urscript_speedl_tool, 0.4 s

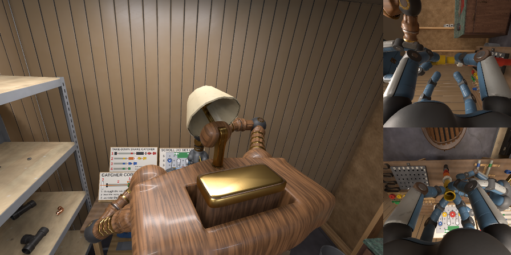R 70 716 935, -1 100 0, -76 -1 65, 18, tips 0 -19 177, 25 -9 179, 12 18 177, -12 7 175. L 27 777 942, 98 0 -19, -13 70 -70, 58, tips 0 39 179, 39 0 179, 0 -39 179, -39 0 179. Base. Camera 1127, 2 39 92, 100 -5 0

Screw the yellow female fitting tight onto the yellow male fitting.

speedl(in_tool([-0.022, -0.002, 0.001, 0.01, 0.05, 0.00]), a=5) # right
rq_move(250) # right
set_thumb([0.000, 0.000, 0.000]) # right
set_index([0.000, 0.000, 0.000]) # right
set_middle([0.000, 0.000, 0.000]) # right
set_ring([0.000, 0.000, 0.000]) # right
speedl(in_tool([0.000, 0.000, 0.000, 0.00, 0.00, 0.00]), a=5) # left
rq_move(180) # left
set_thumb([0.000, 0.000, 0.000]) # left
set_index([0.000, 0.000, 0.000]) # left
set_middle([0.000, 0.000, 0.000]) # left
set_ring([0.000, 0.000, 0.000]) # left
set_base([0.000, 0.000, 0.000])
